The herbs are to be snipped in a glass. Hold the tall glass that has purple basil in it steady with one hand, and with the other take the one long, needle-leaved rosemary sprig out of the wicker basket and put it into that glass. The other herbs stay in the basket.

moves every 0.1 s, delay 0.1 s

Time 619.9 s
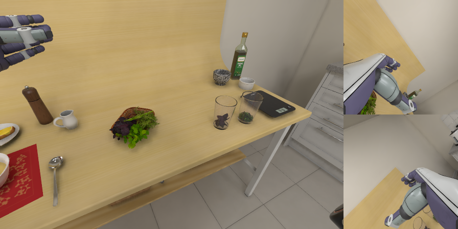C536 R591509325421499562561487578093t515490622i521603619m504605623r487605619l472601598e600594280 L446515326583494556556502417093t515510622i521397619m504395623r487394619l472399598e401589241

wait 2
Li501500500r500508502l500502501
Li502500500m501500500r500536501l501519507
Lm502500500r501558485l504543503
Lr503561465l509561482
Li501500500r504540462l509549468
Lr503517471
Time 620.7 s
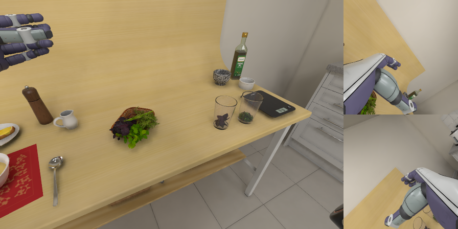C536 R591509325421499562561487578093t515490622i521603619m504605623r487605619l472601598e600594280 L446515326583494556556502417093t515510622i523397619m506395623r488451608l475441602e401589241

Lr501503489l503508484
Lr500501494l502502494
R499506506499501500500 L500506506498500503500t500496500i500503501m500504500r500501497l501501497
R498515515497503499500 L501517515496501509500t500493500i500506502m500507500r500501497l501500498
R497525524496505498500 L501526524494501513500t500490500i500509503m500510500
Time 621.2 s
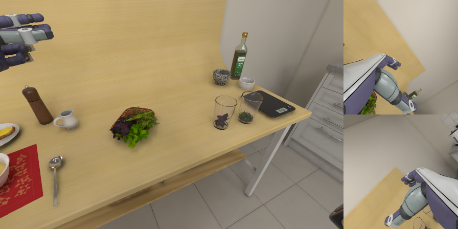C536 R591510326422499562562487578093t515490622i521603619m504605623r487605619l472601598e599595280 L446516327583496556556502417093t515509622i524397619m506396623r491468580l481468572e401589241

R496532530495507498500 L501531529493501515500t500489500i500508502m500511500
R494536531494507498500 L502533530492501517500t500489500i500509502m500511500
R491539529494507498500 L502534530492501517500t500488500i500509501m500511500
R488542525494508498500 L502533530492501517500t500490500i500510501m500511500
R486543522494508498500 L503533530491501517500t500493500i500511500m500511500
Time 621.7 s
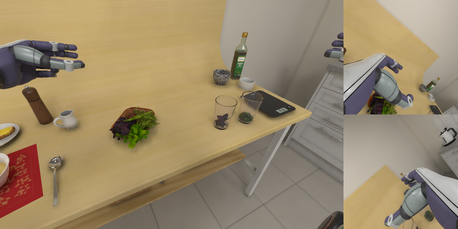C536 R588528342429508570570492571093t515490622i521603619m504605623r487605619l472602598e588606274 L447533342581527552552507415067t515493622i524410623m506412623r491468578l482468571e398583244

R485543519494507497500 L503533531491500517500t500494500i500511500m500511500
R484544516494507497500 L503534531492500517500t500495500i500511500m501512500
R482545513494508498500 L503534530492501517500t500495500i500511500m501505500
R480545512494508498500e471514472 L504534529492501517500t500494500i500505500m500505500
R480545512494507498500e488508464 L504534529492501517500t500493500i500504500m500503500
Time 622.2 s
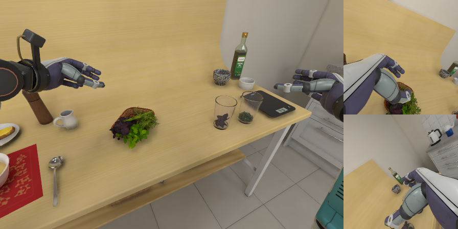C536 R580552352441520578579496561093t515490622i521603619m504605623r487605619l472602598e570617263 L448553359568559544548509413040t515483622i524427623m507429623r491468578l482468571e401577254

R482545511494507498500e499504463 L506535529492501518500t500492500
R483543511494507498500e503500469 L507535527492501517500t500496499i500505500m500505499r500500499l501500499
R483541513494507498500e506498477 L507537526493500517500t501484495i499510498m499510497r500501496l501501497
R485537513495506498500e508497486 L507536522493500516500t500498500i500499500m500499500r500500499l501500500
R489532512496505498500e508498493 L509533518494501514500i500497500l500500501
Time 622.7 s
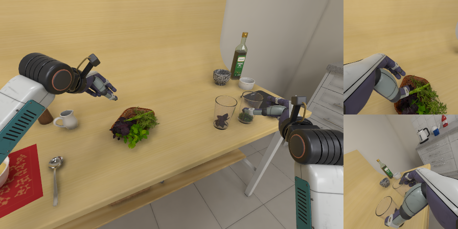C536 R570577359453531582587499550093t515490622i521603619m504605623r487605619l472602598e568619246 L450574374545583532543511410022t516472621i524435623m506435622r491469578l482468570e409570266

R492526511496504498500e508498499 L509528513495501512500t499506502l500499502
R493520510497504499500e508498502 L508523508496500510500i500498500r500500501
R496513506e506498502 L505514504497500506500
R499505502499501500500 L502506501
R500500500
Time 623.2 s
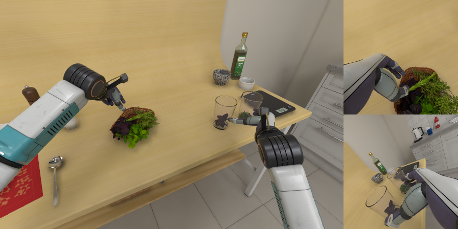C537 R566590365460537584590500543093t515490622i521603619m504605623r487605619l472602598e571618245 L453589380528593523540510409027t515473622i524432623m506431623r491468578l482468570e417568273

hold
hold
R497503507 L502503502498499502500
R492508517 L505509505496498504500
R488513527 L508513508494498505500
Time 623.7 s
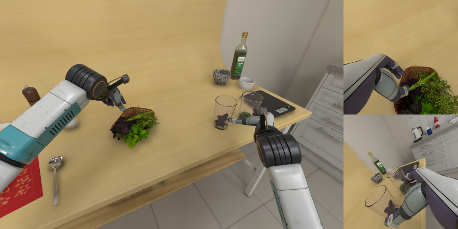C536 R565591366460537584590500543093t515490622i521603619m504605623r487605619l472602598e571618246 L454590380526594522540510409027t515473622i524432623m506431623r491468579l482468570e418568274

R486515532e487502524 L508515508493497506500
R486514531e489500524 L508514508493497506500
R487512528e494499522 L507513507493498505500
R489510523e495499519 L506512506494499504500
R491508518 L505510505496498504500e515490509
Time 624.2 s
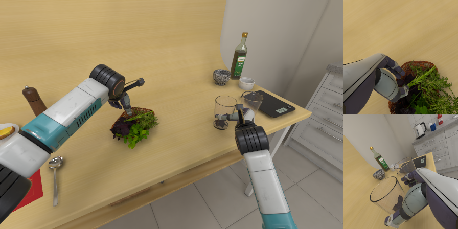C536 R558598382460537584590500543093t515490622i521603619m504605623r487605619l472602598e565619258 L457598384516598510543502410027t515473622i524432623m506431623r491468579l482468570e429564280

R494505511 L504505503498498503500e510491506
hold
hold
L501500500500501500500
L501500500
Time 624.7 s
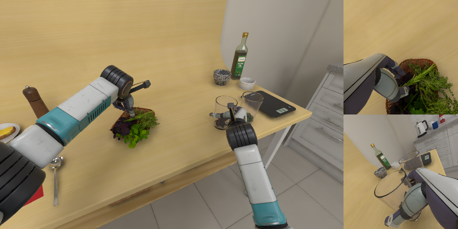C536 R555601387460537584590500543093t515490622i521603619m504605623r487605619l472602598e563619262 L459601386512599506545500411027t515473622i524432623m506431623r491468579l482468570e434561283

hold
Rt500504500i500497501m500496500r500496500l500498501
R499499500t500505500i500496501m500495500r500495500l500497502 L499499499
Ri500496501m500495500
Rt500505500m500495500r500496500
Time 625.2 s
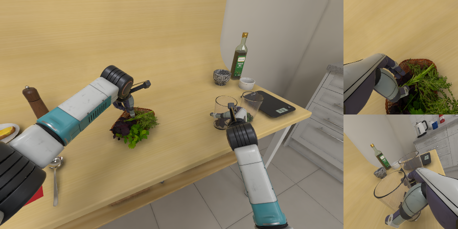C536 R555601387460537584590500543093t515492622i521602620m504603623r488603620l472600599e562619262 L459601386512599506544500410027t515473622i524432623m506431623r491468579l482468570e434561283

Rt500505500m500495500r500495500l500497501
Rm500495500l500497502
Rt500505500m500495500r500496500
Rt500505500i500497501m500495500r500496500l500501500
Ri500494502m500495500r500496500l500499501
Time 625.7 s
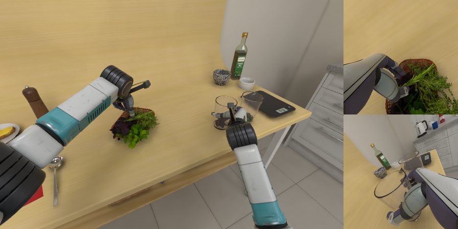C536 R555601387460537584590500543082t515500622i521599620m504595623r488596620l472596601e562619263 L459601386512599506545500410027t515473622i524432623m506431623r491468579l482468570e434561283

Rt500504500i500505499m500495500r500496500l501497502
Rt500499500m500495500r500496500
Rt500501500i500499500m499500500r500498500l500496502
Rt500508500i500493502m500498500l500497501
Rt501517500i500489503m500496500
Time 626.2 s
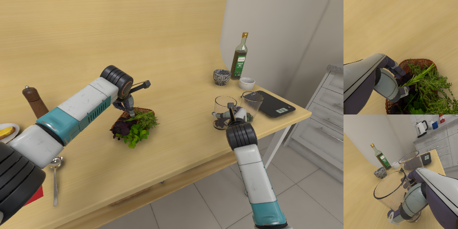C537 R555601387460537584590500543080t515502622i521602620m504591623r488590620l472593603e562619262 L459601386512599506545500410027t515473622i524432623m506431623r491468579l482468570e434561283

R501499499t501519500i500490502m501495500
Rm500494500
Rt500519499m500493500r500499500l500499501
R498499501 L498500501
hold
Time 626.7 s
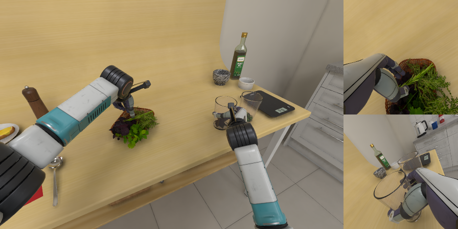C536 R555601387460537584590500543074t515504622i521595621m504590623r488590620l472590604e563619262 L459601385512599506545500410027t515473622i524432623m506431623r491468579l482468570e433561283

hold
hold
hold
R501500499
hold
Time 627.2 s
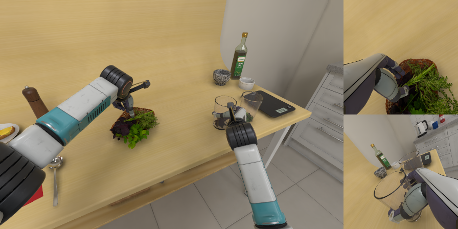C536 R555601388460537584590500543073t515505622i521595621m504590623r488590620l472589604e562619263 L459601386512599506545500411027t515473622i524432623m506431623r491468579l482468570e434561283

L501502500
L501506501e500499501
R498497496500497500500 L502510500e500499501
R495493492500492500500 L501511500
R493492487500487500500 L502510500e501500500
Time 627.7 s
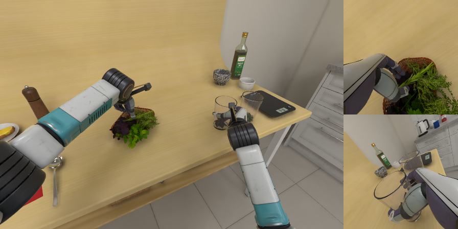C537 R554600386457538582589500546073t514505622i521596621m504591623r488590620l472589604e564618262 L459604386512599506545500411027t515473622i524432623m506431623r491468579l482468570e434561283

R492495483500484500500 L502509500e501498501
R492500485500486500500t503518499r500497500 L501507501e500497501
R494504490501491500500 L501506500e500497501
R497504495500495500500 L500503500
R499501498500498500500
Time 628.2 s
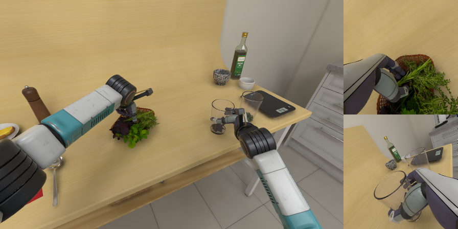C537 R550601379440537571576500564073t514504622i521595621m504590623r487590619l472589604e579615256 L460609386512599506545500411027t515473622i524432623m506431623r491468579l482468570e434560284

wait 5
R500499499 L500499499
hold
hold
Lt500498500m500502500
L499499499t500495500i500503500m500505500e497496500
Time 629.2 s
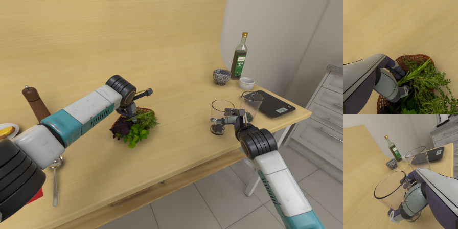C536 R550601379440537570576500565073t515504622i521595621m504590623r487589619l472589604e580614255 L460608386512599506545500411027t515473622i524432623m506431623r491468579l482468570e434560284

hold
L499499500t500495500i500503500m500505500
Li500503500
Li500503500
Lt500501500i500501500
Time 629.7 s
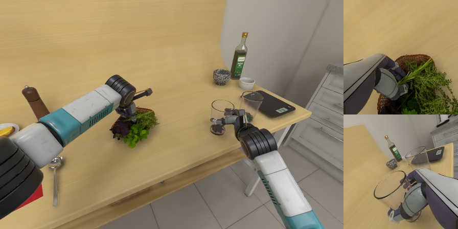C537 R550601379440537570576500565073t515504622i521595621m504590623r487589619l472589604e580614255 L460608386512599506545500411016t515467622i524435623m506437623r491468579l482468570e433559284

Lt500495499i500501500m500503499r500501498l501500499
Lt500499500m500502500r500500499l501500500
L500498499501500498500t500496500i500504499m500505500
L499496499502500496500t500502500m500499500e491498498
L498493499503500494500t500501500m500499500l500500501e487496497
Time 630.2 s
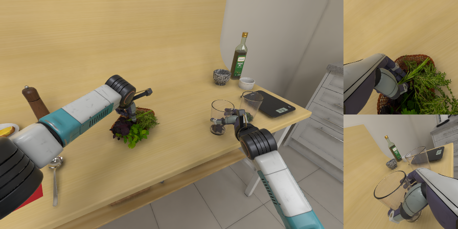C537 R550601379440537570576500565073t515504622i521595621m504590623r487589619l472589604e580614255 L460608386513599506545500411013t515466622i524437623m506439623r491469578l482468570e433559283

L498489499504500493500t500496499i500498501m500502499e485496497
L499483499504500493500t501493498i500499501m500505499r500501496l501501497
L499476499502500494500
L500467500499500500500r500501496l502501496
L501464500497500506500i499503499m499505498r500501496l502501496
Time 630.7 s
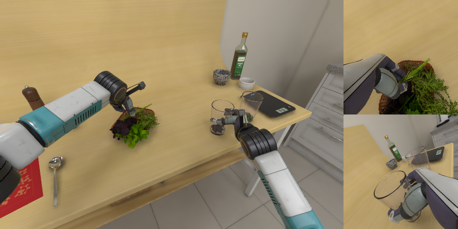C536 R550601379440537570576500565073t515504622i521595621m504590623r487589619l472589604e580614255 L460601386525596512545500411010t516464621i524438623m507441623r492469576l482469568e426557282

L502475500497500506500t499495499r500501496
Lr500501496l501500497
L500499499i500501500r500501496
hold
L501497499501502501500
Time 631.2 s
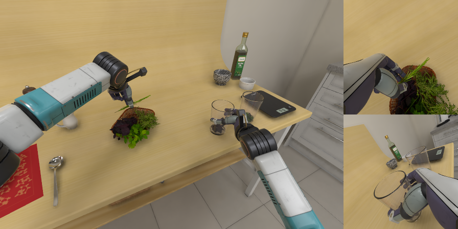C537 R550601379440537570576500565073t515504622i521595621m504590623r487589619l472589604e580614255 L460591386519598509545499411009t515464622i523438622m506441623r492471571l483470563e428550284

L505486500505508506500i500502500r500500497l501499499
L511472499509515511500
L516463497511519515500e488483498
L518463496512520516500e488481498
L522465497512521516500
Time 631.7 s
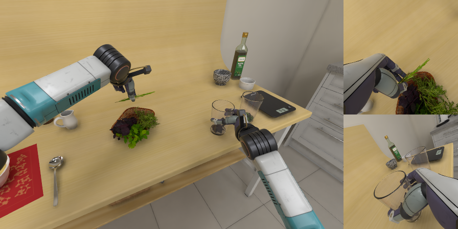C536 R550601379440537570576500565073t515504622i521595621m504590623r487589619l472589604e580614255 L464581386506598518526515405009t515464622i523439623m506441623r492471569l483469561e424546283

L526469496512521517500
L532474496513521517500
L536479496513521516500
Rt500518498i499494501m501493499r500497500 L539485496512521516500
L541489496512521516500e507491503
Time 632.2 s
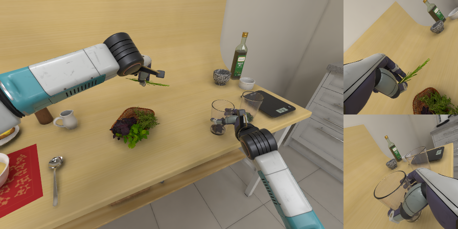C536 R550601379440537570576500565073t515504622i521595621m504590623r487589619l472589604e580614255 L478565385488590542479539410009t515464622i523439623m506441623r492471569l483469561e422539283

L541493495512521516500e509492504
L541495495513521516500e510494504
L542498495513521516500
L541499496512520517500
L540499497512521517500
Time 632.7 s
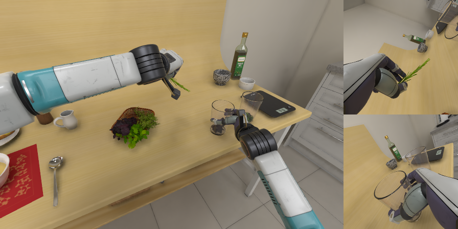C536 R550601379440537570576500565073t514504622i520595621m504590623r487589619l472589604e580614255 L501561384484572567435543438009t515464622i523439623m506441623r492471569l483469561e428536285

L540499496512521516500
L541499494512521516500e517502505
L540499496513521516500e520504506
R499499501 L539501498512521516500e520499504
R499499500 L537500498512521516500e525492506
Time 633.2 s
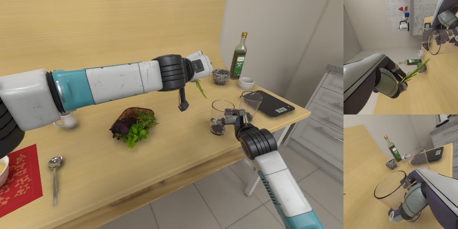C536 R550601379440537570576500565073t515504622i520595621m504590623r487589619l472589604e580614255 L523560383494550586406527478009t515464622i523439623m506441623r492471569l483469561e437535288

L537499497512520516500e526486504
L534498498511518514500e528478502
R501499499 L529498497507512509500e527482502
L523500497504506505500e521493501
L514510498502503502500e511510501
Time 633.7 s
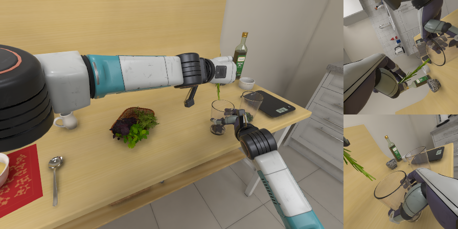C537 R550601379440537570576500565073t515504622i520595621m504590623r487589619l472589604e580614255 L543559382514534593401502514009t515464622i523439623m506441623r492471569l483469561e452527290

L505522498e502526502
L502532498e499538501
R499499500 L501537498e501541500
L502534498e503536498
L502529497e503530497
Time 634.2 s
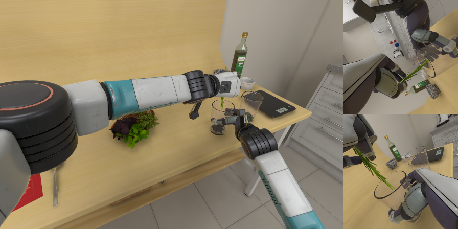C537 R550601379440537570576500565073t515505622i520595621m504590623r487589619l472589604e580614255 L547570381516532593401500516009t515464622i523439623m506441623r492471569l483469561e455541290

L502523497e504521498
L501516499e503514498
L500508499e502507499
L500503499e501502500
Lt499496499r500500498e500499500
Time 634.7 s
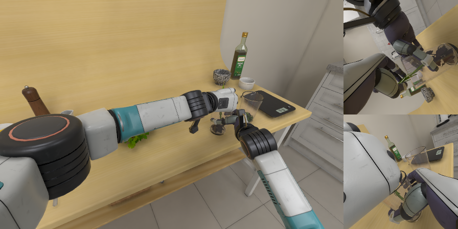C537 R550601379440537570576500565073t514504622i520595621m504590623r487589619l472589604e580614255 L548584380515532593401500516009t515464622i523439623m506441623r492471569l483469561e456551289

Rt502518499i501495501m500493500
Lt499497499i500501500m500503499r500500499
Lt500499500m500501500
Lt501500500i500499500m500499500r500500501l500500501
Lt500501500l500500501
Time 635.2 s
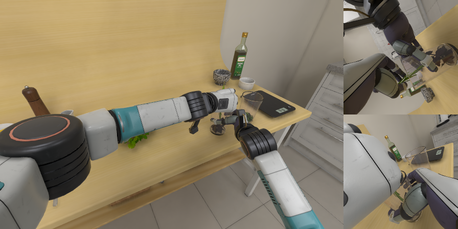C536 R550601379440537570576500565073t515505622i521596621m504590623r487589619l472589604e580614255 L548584381515532593401500516009t514464622i523439623m506441623r492471569l483469561e456551289

Li500498500m500499499l501500500
Lt500501499i500498500r500500499l500500499
Lt500503500i500496500m500497500r500500499
Lt500507500i500494500m500493500r499500502l500500502
Lt500510500i500490500m500490500l500500503
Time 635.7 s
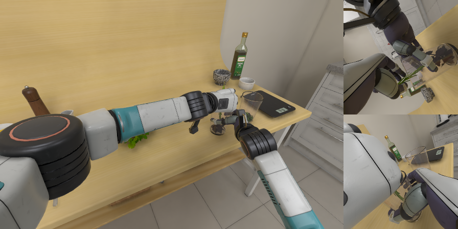C537 R550601379440537570576500565073t515505622i521596621m504590623r487589619l472589604e580614255 L548584381515532593401500516013t515466622i523436623m506439623r492471569l483469560e456551289

Lt500509500m500491500r499499503l500500506
Li500497499r500499503l500500505
Lr500499503l500500505
Li500501500r500499503l500500504
Lr500499503l500499502
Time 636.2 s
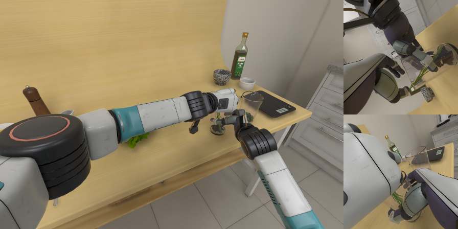C536 R550601379440537570576500565073t515505622i521596621m504590623r487589619l472589604e580614255 L548584381515532593401500516033t515476622i523428623m506428623r492470574l482469566e456551289

L501499499l500499502
Ll500499502
Lr500500501l500499502
R500499499 Ll500499502
R499499499 L499497499
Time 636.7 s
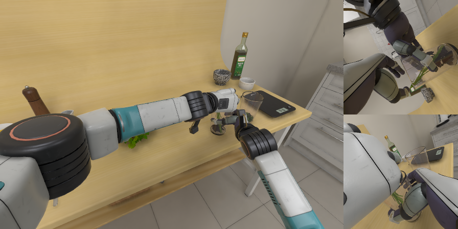C537 R550601379440537570576500565073t515505622i521596621m504590623r487589619l472589604e580614255 L548584381516532593401500516034t515477622i523428623m506428623r492469578l482468570e456551289

L497485497
L493473493e483486501
L483468484e470489500
L475470476e458492496
L467476471e452496492
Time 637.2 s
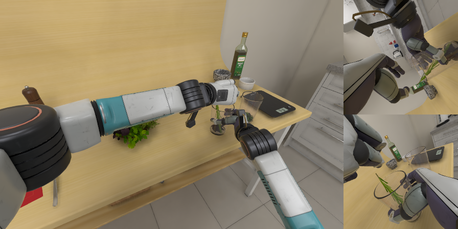C537 R550601379440537570576500565073t515505622i521596621m504590623r487589619l472589604e580614255 L543573376515532593401500516034t515477622i523428623m506428623r492469578l482468570e449547289

L465483469e451499488
L466487471e457501487
L469490474e462500486
Rt500518499r500496501 L474492477e469498487
L479493482e476497489
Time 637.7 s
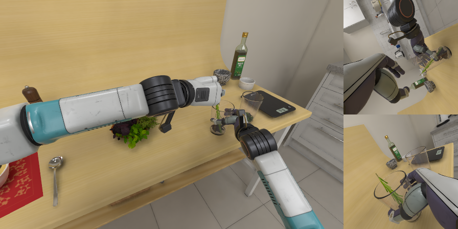C537 R550601379440537570576500565073t515505622i521596621m504590623r487589619l472589604e580614255 L526565361516532593401500516034t515477622i523428623m506428623r492469578l482468570e425546283

L488495490e487498494
R501499499r500498500 Le496499498
L501500499
R499499501 L500501500
R499500500t500514500i500496501m500495500r500499500 L499500500
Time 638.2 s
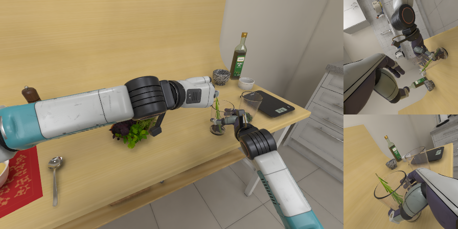C537 R550601379439537570576500565073t515505622i521596621m504590623r487589620l472589604e580614255 L522563357515532593401500516034t515477622i523428623m506428623r492469578l482468570e418546280

Rt500505500i500499500m500498500
Rt500499500i499500500m500501500r500500501
Ri500501500r500501500l500501500
R501499499t500499500m500501500r500501500
Rt500499500i500501500m500501500r500502500l500502499
Rt500497500i500502500m500503500r500503500l500503499
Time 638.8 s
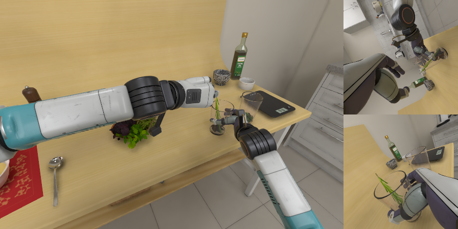C536 R550601379440537570576500565078t515502622i521598621m504592623r487591620l472590604e580614255 L521563357515532593401500516034t515477622i523428623m506428623r492469578l482468570e418546280

Rt500493500i500504499m500506500r500507500l500506497
Rt500490500i501506498m500509500r500509500l500508496
R500500499t500490500m500510500r500510500l500508496
Rl500506497
Ri500501500r500505499
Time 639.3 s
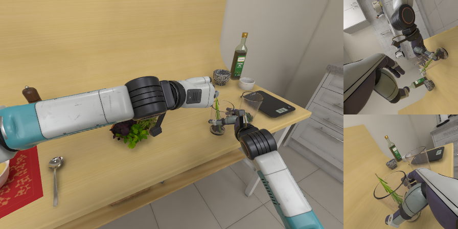C536 R550601379440537570576500565093t515491622i521604619m504603623r487602620l472599600e580614255 L522563357515532593401500516034t515477622i523428623m506428623r492469578l482468570e418546280

Ri500499500
hold
hold
hold
hold
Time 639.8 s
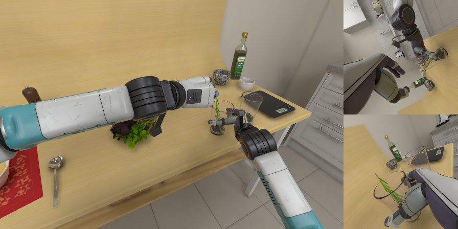C537 R550601379440537570576500565093t515489622i521604619m504605623r487606619l472601599e580614255 L522563357515532593401500516034t515477622i523428623m506428623r492469578l482468570e418546280

hold
R502498498
R509495491
R517490482
R522484474
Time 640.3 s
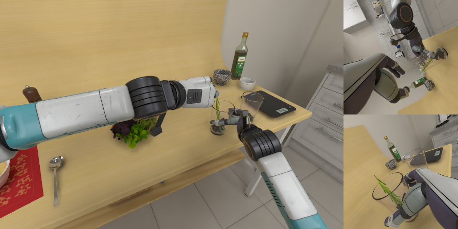C537 R553600376440537571576500565093t515489622i521604619m504605623r487606619l472601599e581614253 L522563357516532593401500516034t515477622i523428623m506428623r492469578l482468570e418546280

R524480471e528486474
R523479472
R520480475
R516482480
R513485484
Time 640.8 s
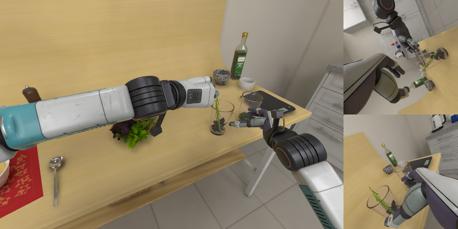C536 R564590362440537570576500565093t515489622i521604619m504605623r487606619l472601599e594607241 L522563357516532593401500516034t515477622i523428623m506428623r492469578l482468570e418546280

R508491491
hold
R500499500
hold
hold
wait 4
